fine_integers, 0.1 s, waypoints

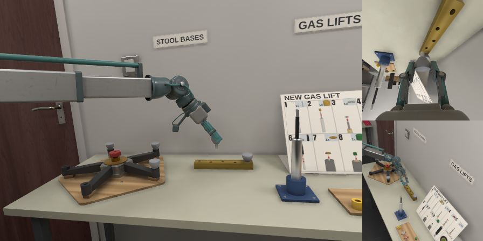R 197 -928 138, -13 -57 -81, 98 -22 0, 37. Base. Camera -498 -563 343, 93 -32 -17, -33 -94 -7
19710,-92789,13804,20889,16738,-6702,3723,0,0,0

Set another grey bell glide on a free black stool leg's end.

19989,-81172,14331,22423,15116,-7204,0,17,10,-3
